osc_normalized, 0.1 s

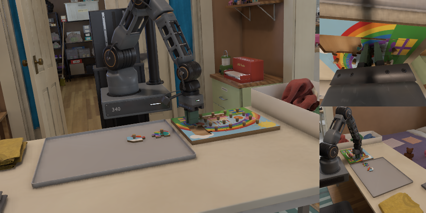R 392 227 34, 0 0 -100, -95 -30 0, 11. Base. Camera 1554 -85 424, -95 16 -26, 19 98 -9

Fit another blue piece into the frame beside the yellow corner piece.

[-0.002, -0.003, -0.007, 0.000, 0.000, 0.000, 1.00, 0.000, 0.000, 0.000]
